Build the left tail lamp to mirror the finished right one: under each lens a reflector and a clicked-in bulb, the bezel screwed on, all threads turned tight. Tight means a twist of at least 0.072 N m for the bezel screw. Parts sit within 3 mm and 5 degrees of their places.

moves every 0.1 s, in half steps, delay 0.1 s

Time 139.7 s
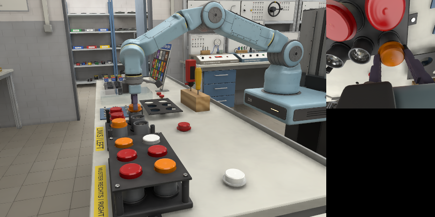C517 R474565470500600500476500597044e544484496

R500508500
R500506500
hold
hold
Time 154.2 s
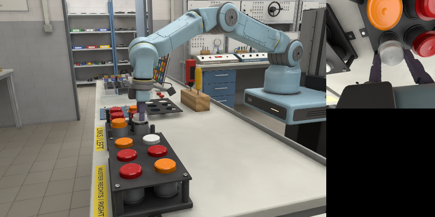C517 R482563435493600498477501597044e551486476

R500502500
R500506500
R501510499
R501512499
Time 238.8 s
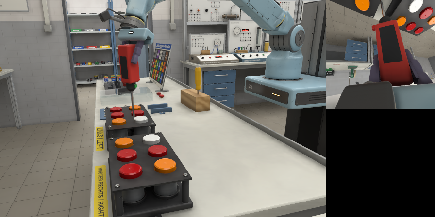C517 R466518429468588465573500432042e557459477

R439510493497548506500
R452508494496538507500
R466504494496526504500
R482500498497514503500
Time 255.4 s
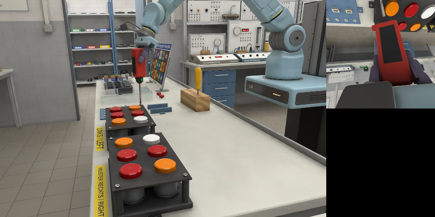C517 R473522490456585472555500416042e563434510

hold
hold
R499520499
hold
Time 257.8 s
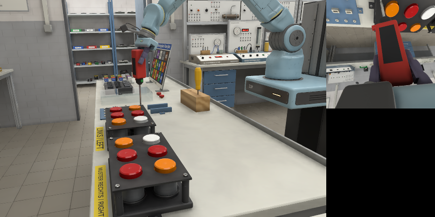C517 R473524490456585472555500416042e562435511

hold
hold
R500518500
hold
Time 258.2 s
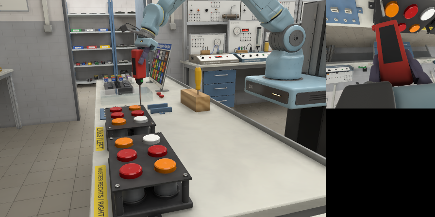C517 R473524490456585471556501417042e562435511

hold
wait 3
R499510499501496499500
R497500497501490499500
R499488499500492500500
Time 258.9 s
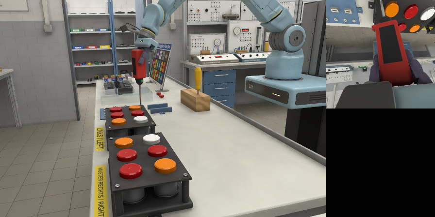C517 R472524490457585470558501419042e562435512

R503472503500496500500
R518454518
R532450533500498500500
R538464538501492499500
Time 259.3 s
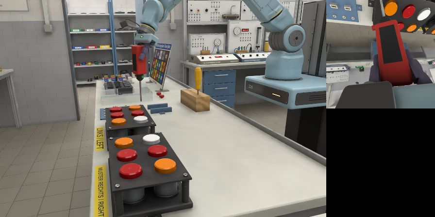C517 R475517492458585469561501420042e567430514

R535484536504484496500
R537498537506470494500
R545502543507460493500
R556506557507454493500
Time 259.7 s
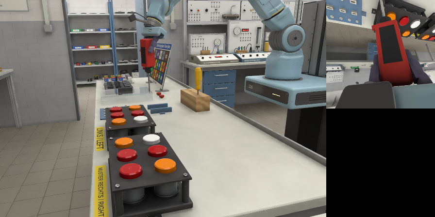C517 R483514500466587466573502432042e570426522

R568510565506452494500
R576512574503452494500e521488569
R580512578500450494500e522492571
R580514581499450496500e522494565
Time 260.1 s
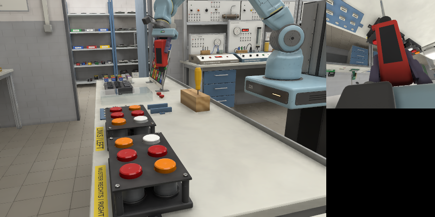C517 R498516514482590460592502461042e574424535

R582514580497452497500e521496561
R580514578496452496500e520498559
R582514580494452497500e520502559
R580514578490452499500
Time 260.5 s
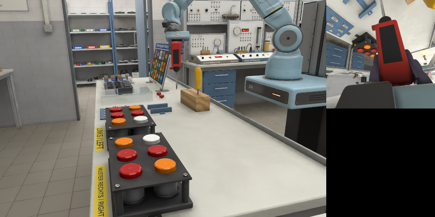C517 R513519529497589455600500492042e578423545

R577512575490454499500
R561510561490464499500
R542508540493476499500
R523504520497486500500
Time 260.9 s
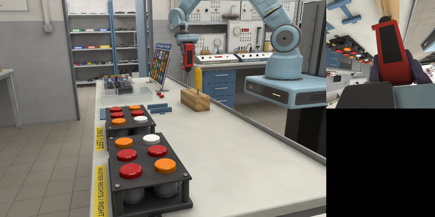C517 R529521546513586450597501526042e582424558

R507500507
hold
hold
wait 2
R503504500
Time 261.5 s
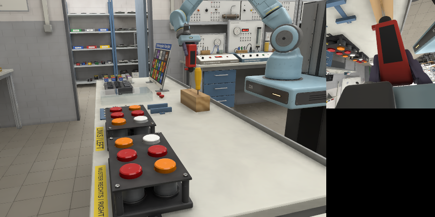C517 R531522548515585450595501530042e583425558

R503508500
R503510500
R501510501
R500510500
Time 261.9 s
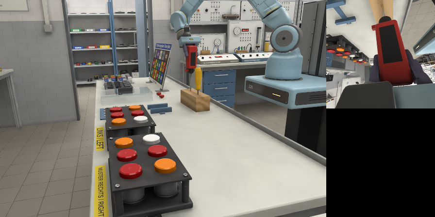C517 R531524548514585450595501530042e582425559

R500508500
hold
hold
hold
R500510500
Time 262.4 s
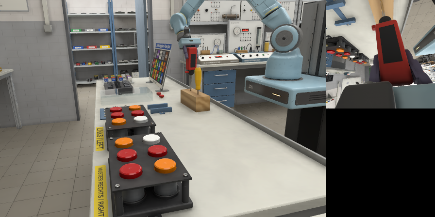C517 R531525548514585450596501530042e581426559

R500524500
R500536500
R501540501
R501540501
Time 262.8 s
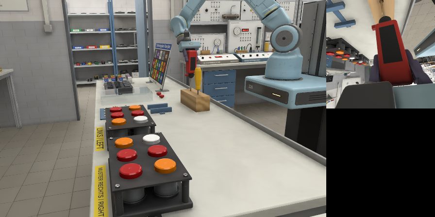C517 R531530548514585450595501530042e579428561

R500536500
R500528500
R500518500
R500512500
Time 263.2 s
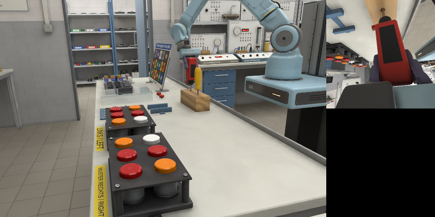C517 R531539548514585450595501530042e574433563

R500506500
hold
R501500501
hold
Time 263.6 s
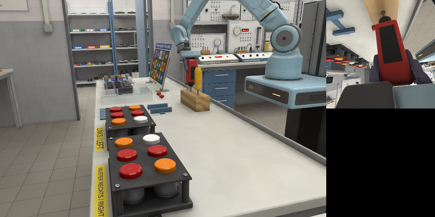C517 R531540548514585450596501530042e574433563

hold
R500502500501500499514
hold
hold
hold
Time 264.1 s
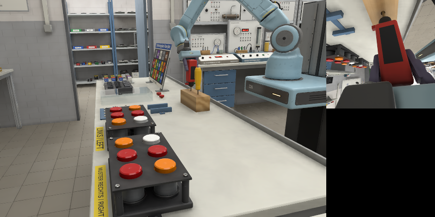C517 R531540548515585450596501530051e574433563

hold
hold
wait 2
R496498499
R494494497
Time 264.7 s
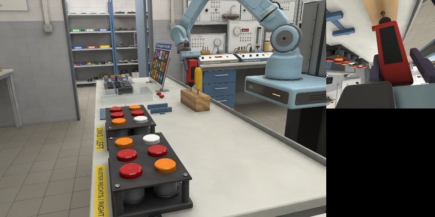C517 R531540548515585450596501530056e574433563

R496476499
R497452500
R500430500e535466487
R500418500
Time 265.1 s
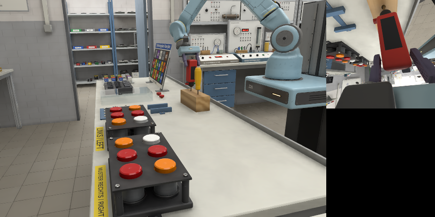C517 R530531547515586450596501530056e578429561

R500412500
R499416499
R499434499
R500454500
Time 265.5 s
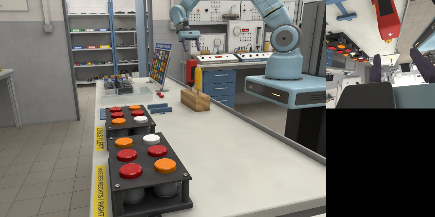C517 R530513547515586451596501530056e586422556

R500478500
R500494500
hold
hold
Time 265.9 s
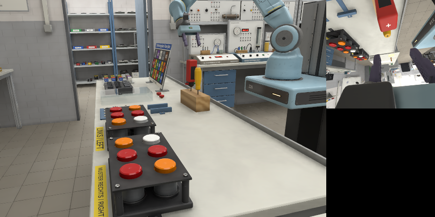C517 R530511547515586450596500530056e587421555

hold
hold
hold
hold
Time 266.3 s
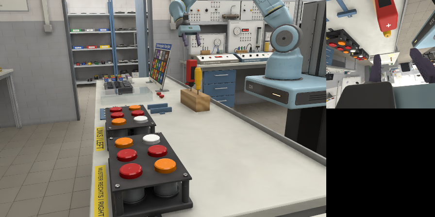C517 R530511547515586450596501530056e587421555

hold
hold
hold
hold
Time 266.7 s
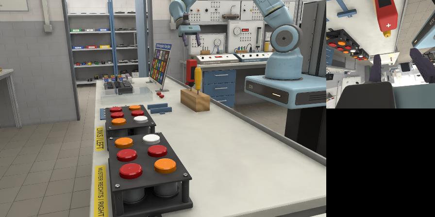C517 R530511547515586450596501530056e587421555

done
